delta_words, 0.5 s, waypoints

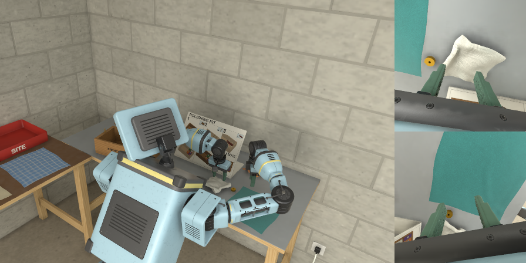R 348 1009 1338, 1 100 0, -10 0 -100, 53. L 181 1044 1411, 9 98 15, -84 0 54, 53. Base. Camera 1137, 3 48 88, 100 -6 0

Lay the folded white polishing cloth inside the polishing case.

R left 7 down 5 away 25 ccw 20 L left 3 down 17 near 31 tipaway 4 tipright 2
